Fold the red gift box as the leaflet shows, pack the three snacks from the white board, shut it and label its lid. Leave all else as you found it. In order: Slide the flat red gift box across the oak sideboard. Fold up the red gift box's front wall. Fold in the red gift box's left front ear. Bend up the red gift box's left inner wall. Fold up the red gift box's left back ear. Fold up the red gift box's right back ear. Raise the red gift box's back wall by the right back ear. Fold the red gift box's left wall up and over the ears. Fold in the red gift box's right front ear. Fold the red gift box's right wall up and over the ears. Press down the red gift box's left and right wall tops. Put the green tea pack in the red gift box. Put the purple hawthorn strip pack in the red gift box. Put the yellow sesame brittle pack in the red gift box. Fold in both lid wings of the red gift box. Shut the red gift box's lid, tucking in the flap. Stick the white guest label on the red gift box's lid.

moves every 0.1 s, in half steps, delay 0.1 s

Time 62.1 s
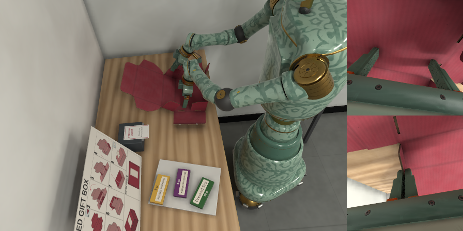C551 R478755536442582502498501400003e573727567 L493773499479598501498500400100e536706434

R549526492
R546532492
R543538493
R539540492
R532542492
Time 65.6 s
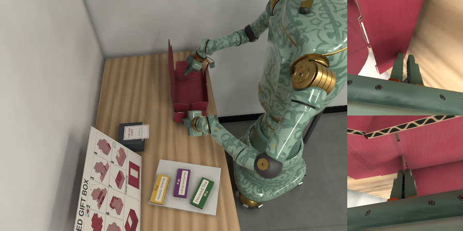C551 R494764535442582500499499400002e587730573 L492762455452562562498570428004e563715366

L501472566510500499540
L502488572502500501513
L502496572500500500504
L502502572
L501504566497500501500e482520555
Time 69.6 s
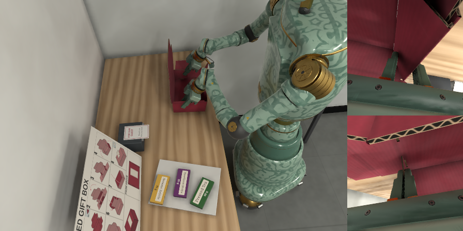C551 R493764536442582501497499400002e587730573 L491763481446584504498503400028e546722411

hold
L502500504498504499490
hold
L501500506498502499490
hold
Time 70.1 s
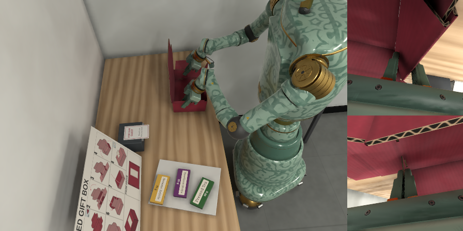C551 R493764536442582501497499400002e587730573 L491763481446584504497503400024e546722411

hold
hold
L502500504500504500492
hold
hold
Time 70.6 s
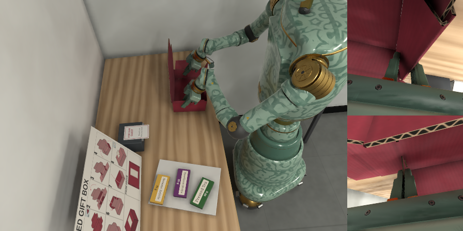C551 R493764536442581501497499400002e587730573 L491763481446584503498502400021e546722411

hold
hold
hold
hold
hold
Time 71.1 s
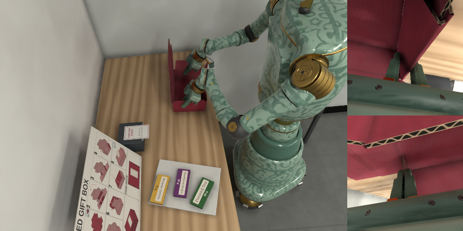C551 R493764536442581501497499400002e587730573 L491763481446584503497502400020e546722411

hold
hold
R503506492 L502512504497502493516
R503510492 L502524501494500491511
L500532500493500493500
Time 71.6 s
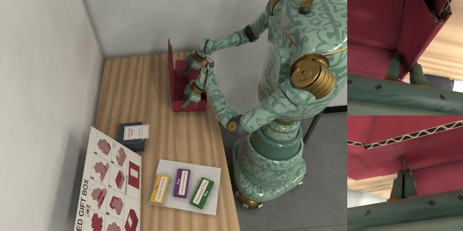C551 R493764536442581501497499400002e587730573 L491763481447585502497501400023e546722412

L499526494495500497491e497496505
L501520496
L502522501497500498493
L500520500
L502522501494500498495
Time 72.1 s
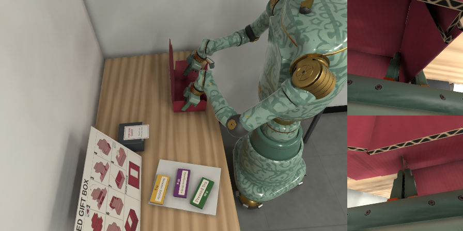C551 R493765536441581501497499400002e588730573 L491768480450586499498497400019e546722413

L502524501
L502526501
L503524502
L502520504
L502520504
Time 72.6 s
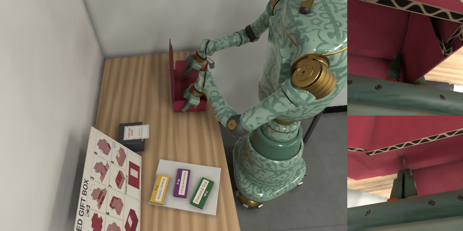C551 R493765536441581501497499400002e588730573 L491770480450586498497496400017e546722413

hold
hold
hold
L501518503
L502520501
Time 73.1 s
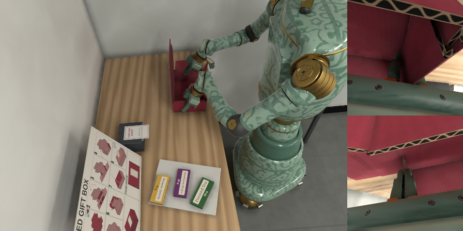C551 R493765536441581501497499400002e588730573 L491770480451587498497496400016e546722414

L501522498494500501505
L502522497490500501500
L502520494489500502500
L501516496
L499512497499498504479
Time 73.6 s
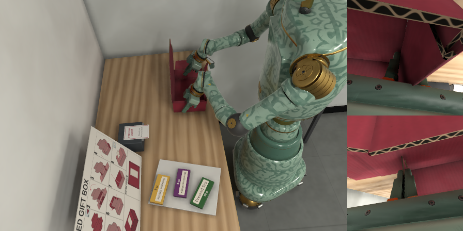C551 R493765536441581501497499400002e588730573 L492771479452587495497492400021e546722415

L499510497502498504500
L499508497502498504500
hold
hold
hold
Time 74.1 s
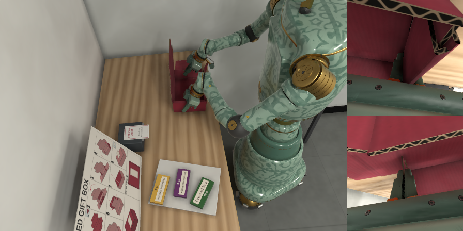C551 R494765536441581501497499400002e588730573 L492771479452588499498498400009e546722413

hold
hold
R501508496501496496524 L500506500491500506500
R501506496 L500506500494500506500
R503486499 L500504500
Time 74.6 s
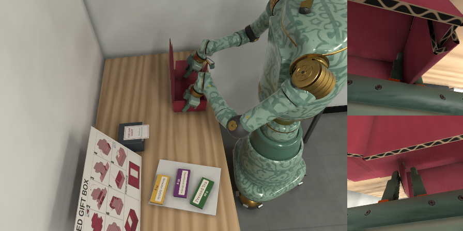C551 R494766535442581501498499400026e588731572 L492771480452588500498499400009e546722413

R507468500499498497500
R503450502500500486500
R503438502502500472486 L498506492
R522442488501494477500 L495506472
R550458476502490487488 L490504450492498504500
